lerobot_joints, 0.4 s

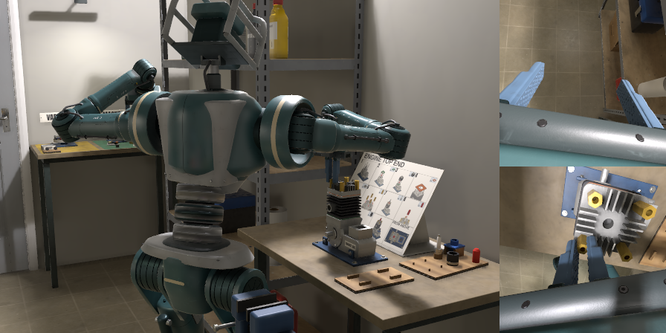R joints 79 32 -74 94 -99 100 66, 486 -133 233, 0 0 -100, -12 -99 0, 13. L joints 123 101 -87 126 -115 105 59, 339 530 422, 46 49 -74, 72 -69 0, 95. Torso joints 420. Base. Camera -1178 -864 612, 83 52 -18, 53 -85 -1
{"right_j1.pos": 79.4, "right_j2.pos": 32.2, "right_j3.pos": -74.5, "right_j4.pos": 93.8, "right_j5.pos": -98.6, "right_j6.pos": 100.4, "right_j7.pos": 66.5, "right_grip.pos": 11, "left_j1.pos": 122.6, "left_j2.pos": 101.2, "left_j3.pos": -87.0, "left_j4.pos": 126.2, "left_j5.pos": -115.0, "left_j6.pos": 104.8, "left_j7.pos": 58.6, "left_grip.pos": 86, "t1.pos": 420.3, "forward.pos": 0.0, "left.pos": 0.0, "turn_left.pos": 0.0}

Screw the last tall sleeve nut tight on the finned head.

{"right_j1.pos": 79.3, "right_j2.pos": 32.1, "right_j3.pos": -74.3, "right_j4.pos": 93.8, "right_j5.pos": -98.7, "right_j6.pos": 100.5, "right_j7.pos": 69.1, "right_grip.pos": 8, "left_j1.pos": 122.6, "left_j2.pos": 101.2, "left_j3.pos": -87.0, "left_j4.pos": 126.2, "left_j5.pos": -115.0, "left_j6.pos": 104.8, "left_j7.pos": 58.6, "left_grip.pos": 86, "t1.pos": 420.3, "forward.pos": -0.2, "left.pos": -0.1, "turn_left.pos": 0.0}
